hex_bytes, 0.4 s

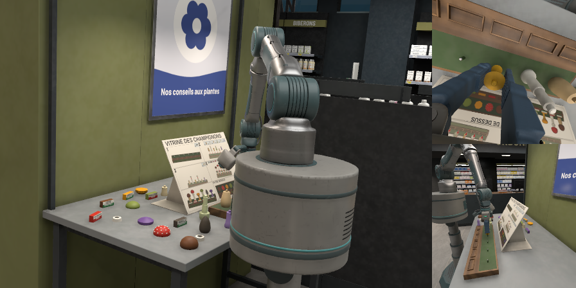R 152 493 1809, -1 100 -1, -56 -2 -83, 26. Base. Camera 569, 1 17 98, 100 -7 0

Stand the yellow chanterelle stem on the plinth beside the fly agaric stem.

8027F2878800800800D21800800800
